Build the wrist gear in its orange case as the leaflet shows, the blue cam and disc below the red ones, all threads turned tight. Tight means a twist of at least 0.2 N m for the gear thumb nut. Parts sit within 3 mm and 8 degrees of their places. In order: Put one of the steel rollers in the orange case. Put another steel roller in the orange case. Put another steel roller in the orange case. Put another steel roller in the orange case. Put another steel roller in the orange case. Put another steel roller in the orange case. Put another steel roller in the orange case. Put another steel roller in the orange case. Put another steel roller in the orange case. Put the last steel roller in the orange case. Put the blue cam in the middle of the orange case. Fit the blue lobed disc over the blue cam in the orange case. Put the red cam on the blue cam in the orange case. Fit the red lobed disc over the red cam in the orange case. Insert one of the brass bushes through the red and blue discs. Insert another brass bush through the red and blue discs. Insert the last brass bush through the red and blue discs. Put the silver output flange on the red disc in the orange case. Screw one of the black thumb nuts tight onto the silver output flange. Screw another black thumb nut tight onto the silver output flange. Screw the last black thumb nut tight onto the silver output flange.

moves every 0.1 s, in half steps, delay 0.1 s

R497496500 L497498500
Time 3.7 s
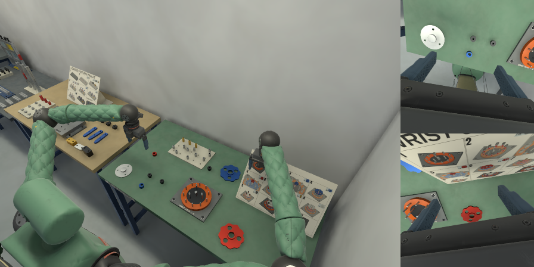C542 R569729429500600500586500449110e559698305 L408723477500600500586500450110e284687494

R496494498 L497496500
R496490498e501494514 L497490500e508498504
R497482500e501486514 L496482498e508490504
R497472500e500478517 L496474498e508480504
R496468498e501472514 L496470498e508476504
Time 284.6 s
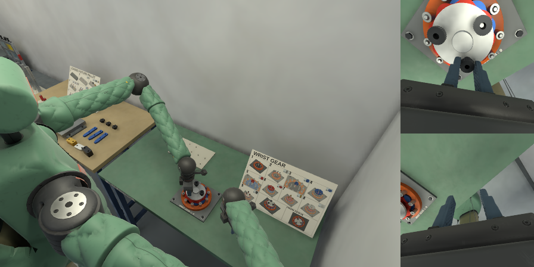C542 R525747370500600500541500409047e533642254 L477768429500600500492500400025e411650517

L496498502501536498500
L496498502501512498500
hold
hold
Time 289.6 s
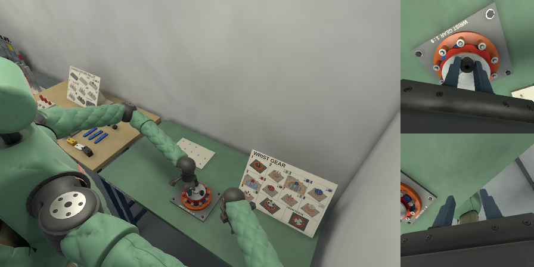C542 R525747371500600500541500409047e533643254 L477768430500600500483500599025e387695516

L499498502501614498500
L499498502501614498500
L499498502500616500500
L499498502500616500500
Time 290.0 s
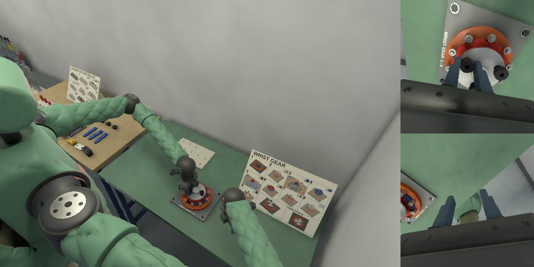C542 R525747371500600500541500409047e533642254 L477768430500600500561500580025e393683519

L497498500500614500500e537442501
L497498500500614500500
L497498500500614500500
L497496500500614500500
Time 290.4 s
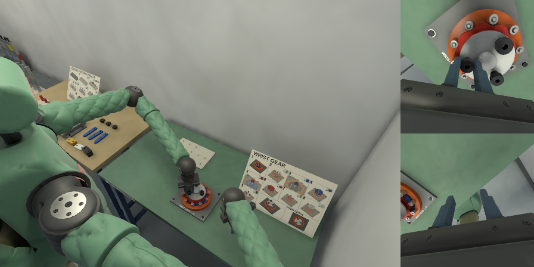C542 R525747371500600500541500409047e533643254 L477768430500600500600500509025e399671520

L497496500500614500500
L497496500500616500500
L497498500500614500500e533452490
L497498500500614500500
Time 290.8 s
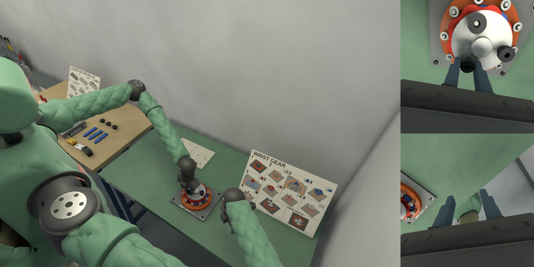C542 R525747371500600500541500409047e533643254 L477768430500600500574500433025e405662519

L497496500501614498500
L496496502501616498500
L496496502500614500500
L496496502502606501510e531460483
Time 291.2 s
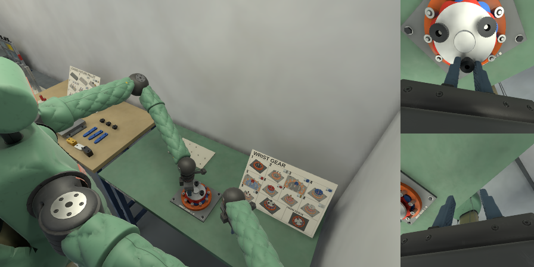C542 R525747370500600500541500409047e533642254 L477769430500600499501499400025e410652517

L496496502502574501509
L496496502500538500500
hold
hold
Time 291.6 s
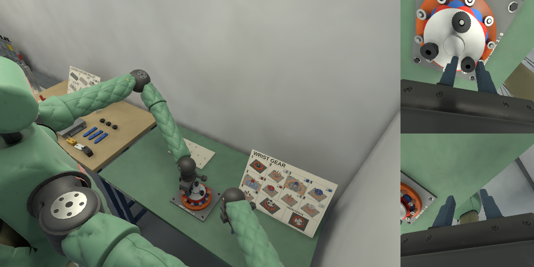C542 R525747371500600500541500409047e533642255 L477768430500600499457499410034e413646516

hold
hold
hold
hold
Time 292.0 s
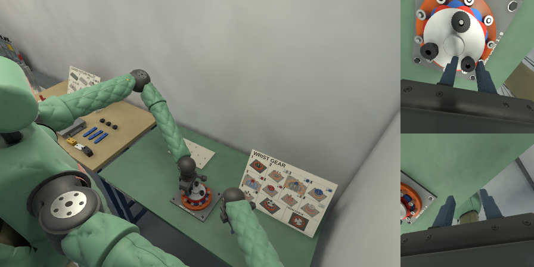C542 R525747371500600500541500409047e533642254 L477768430500600499457499410034e413646516

L497498500
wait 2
L497498500501454498500
L496498499501408498500e490534503
L496498499500388500500
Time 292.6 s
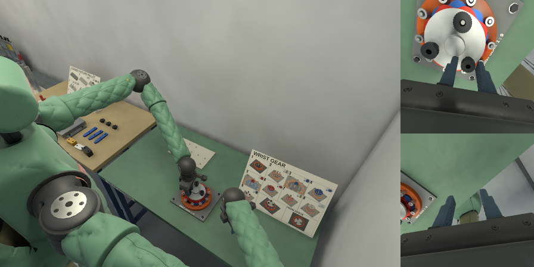C542 R525747371500600500541500409047e533642255 L477768430500600500468500405034e413647516

L497496500500386500500
L497498500500386500500
L497498500500384500500
L496498499500386500500
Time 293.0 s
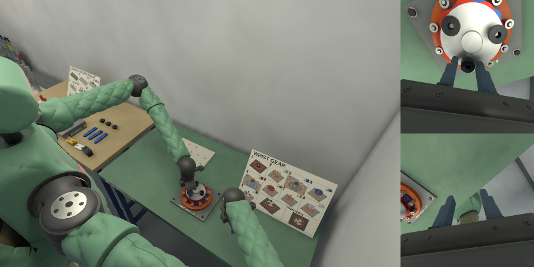C542 R525747371500600500541500409047e533642254 L477768430500600500547500412034e408655518

L497498500501386498500
L498498499501388498500e483546499
L497498498501386498500
L497498500500386500500
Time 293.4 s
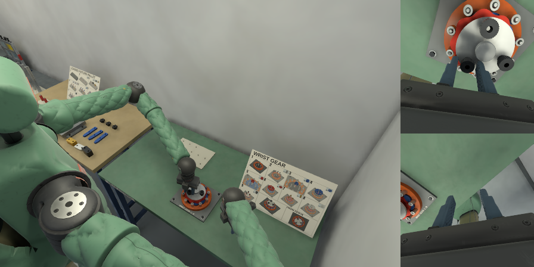C542 R525747371500600500541500409047e533642254 L477768430500600500597500475034e402666519

L497498500500386500500
L497498500501384498500
L496498499501388498500
L497498500501386498500e476554492
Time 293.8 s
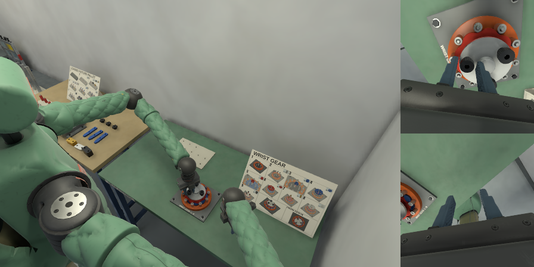C542 R525747371500600500541500409047e533643254 L477768430500600500584500554034e397677519

L498498499501386498500
L498498499501386498500
L496500499500388500500
L496498499500386500500e478554483
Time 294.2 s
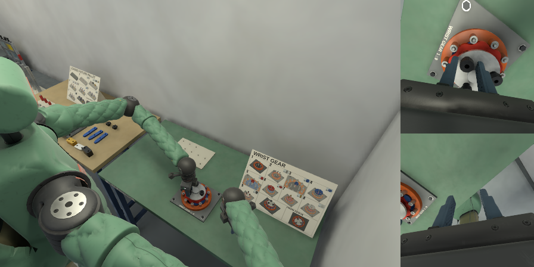C542 R525747371500600500541500409047e533643254 L477768430500600500518500598034e391688518

L497498500501388498500
L497498500501388498500
L496498499500386500500
L498498499500384500500
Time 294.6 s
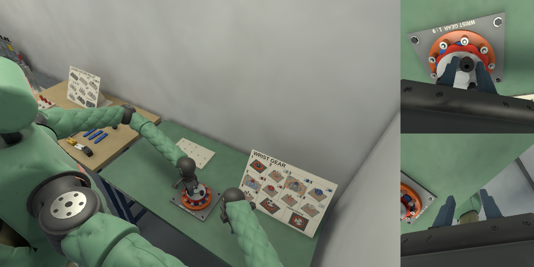C542 R525747371500600500541500409047e533642254 L477768430500600500440500580034e384700514

L498498499501388498500e483556469
L498498499501388498500
L497498500500394500466
L496498499500424500500
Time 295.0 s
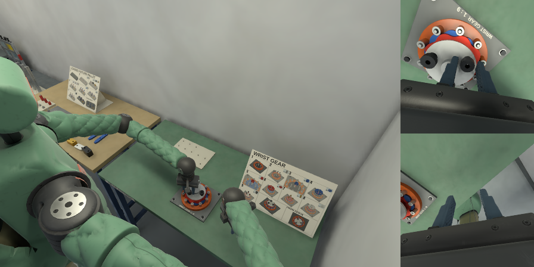C542 R525747371500600500541500409047e533643254 L477768430500600500400500510034e378712509

L497498500502462501500
hold
L497496500500498500500
hold
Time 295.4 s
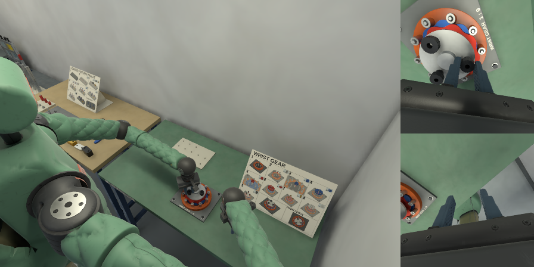C542 R525747371500600500541500409047e533643254 L477768430500600500404500473025e376718505

hold
hold
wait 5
L497494500500546500500
L497494500500592500500e532444530
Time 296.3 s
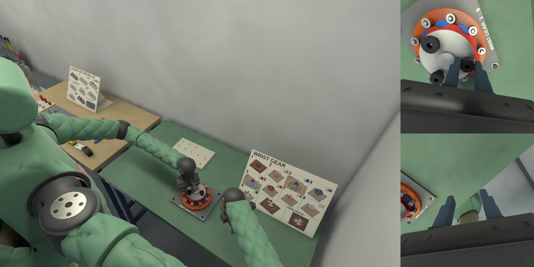C542 R525747371500600500541500409047e533643254 L477768430500600500403500477025e376718505

L498496499500612500500
L497496500501616498500
L497496500501614498500
L497496500500614500500
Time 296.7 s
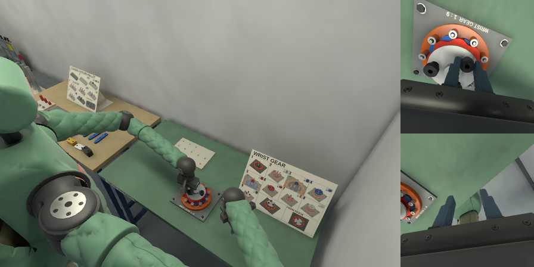C542 R525747371500600500541500409047e533642255 L477769430500600500416500554025e381707511

L497496500500614500500e538436519
L497496500500616500500
L497496500500614500500
L497496500500616500500
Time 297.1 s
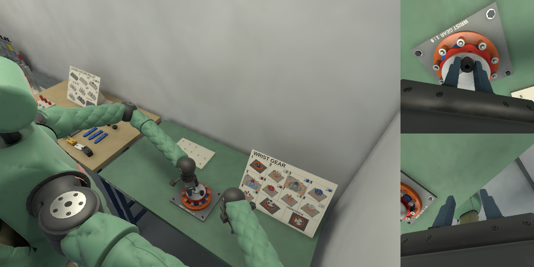C542 R525747371500600500541500409047e533642255 L477769430500600500482500598025e387694516

L497496500500614500500
L497496500500612500500e538442506
L497496500500612500500
L497496500500614500500
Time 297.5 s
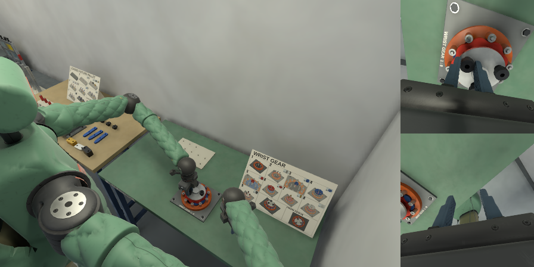C542 R525747371500600500541500409047e533642254 L477769430500600499560501580025e393682519

L497496500501614498500
L497496500501612498500
L497494500500614500500
L497494500500614500500e538444494
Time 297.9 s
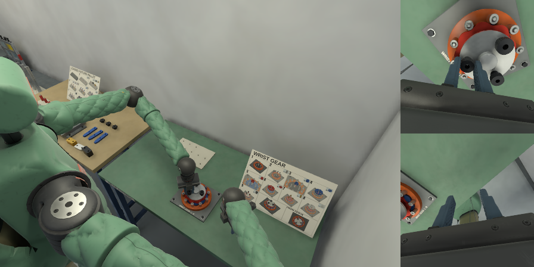C542 R525747371500600500541500409047e533642254 L477769430500600500600500509025e399672520

L497494500500614500500
L497494500500614500500
L499494502502612501500
L499494502501616498500
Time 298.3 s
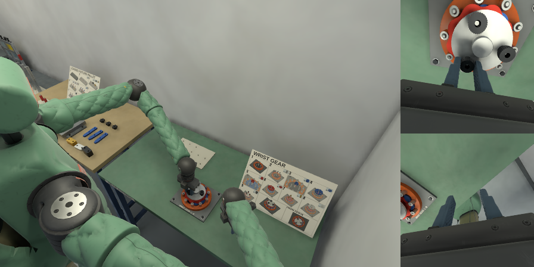C542 R525747371500600500541500409047e533643254 L477769430500600499575500434025e405661519

L499494502501616498500
L497494500500612500500
L494496501502586501500e525468487
L496496502500554500500
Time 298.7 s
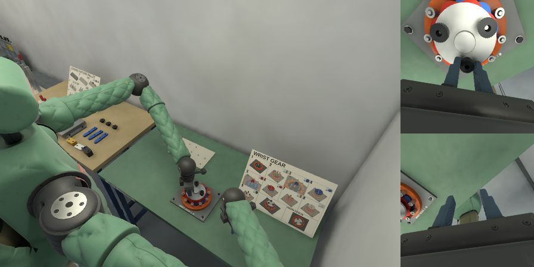C542 R525747371500600500541500409047e533643254 L477769430500600500505500400025e410652517

L497496500500488500500
hold
hold
hold
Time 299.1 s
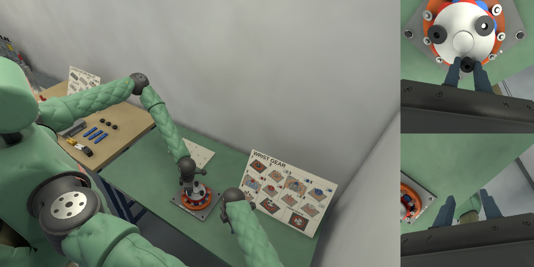C542 R525747371500600500541500409047e533642255 L477769430500600500505500400025e411651517

hold
L497498500500500500510
L497494500
L497480500
L497458500
L496432499
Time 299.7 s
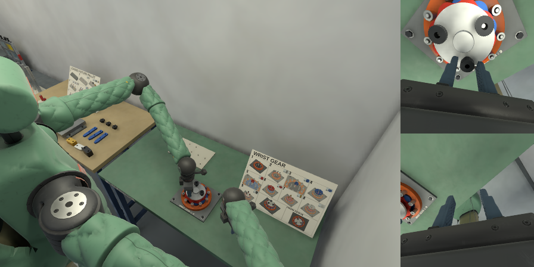C542 R525747371500600500541500409047e533642254 L477767430500600500505500400035e411650517

L493414500500500500540
L477406507500500500540
L456414514500500500525
L436422521
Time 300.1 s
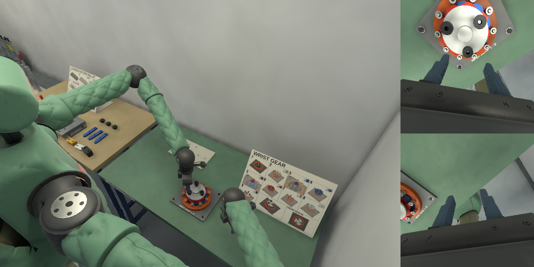C542 R525747371500600500541500409047e533642254 L476752430500600500505500400075e408640520

L425434525e444454533
L420444529e439456534
L424452527
L440462519
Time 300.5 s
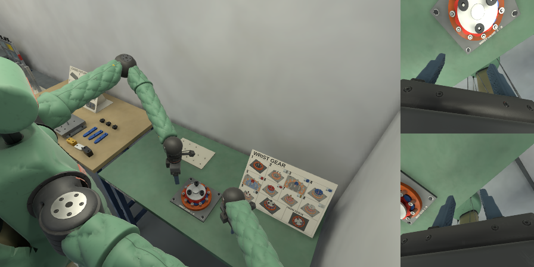C542 R525747371500600500541500409047e533643254 L462737435501600500505500400080e395629528

L457474513
L478488506
hold
hold
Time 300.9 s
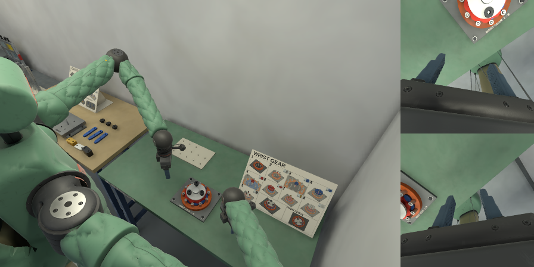C542 R525747371500600500541500409047e533643254 L452732438500600500505500400080e386625532

hold
hold
hold
hold
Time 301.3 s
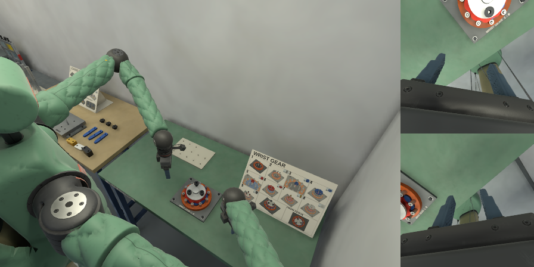C542 R525747371500600500541500409047e533643254 L453732438500600500505500400080e386625532

L496498499
hold
hold
hold
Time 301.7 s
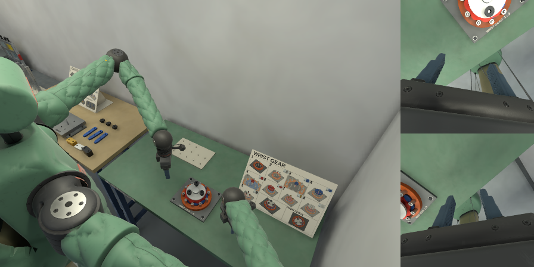C542 R525747371500600500541500409047e533643254 L452732438500600500505500400080e386625532

hold
hold
hold
hold
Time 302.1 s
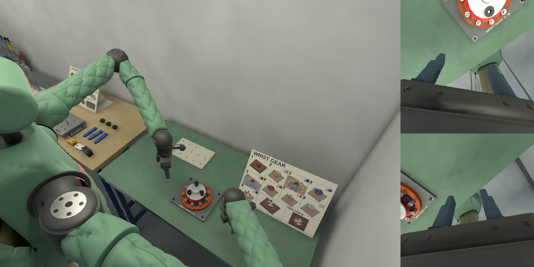C542 R525747371500600500541500409047e533643254 L452732438500600500505500400080e386625532

hold
hold
hold
hold
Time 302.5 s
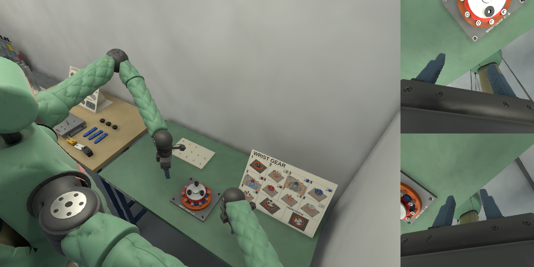C542 R525747371500600500541500409047e533643254 L452732438500600500505500400080e386625532

done
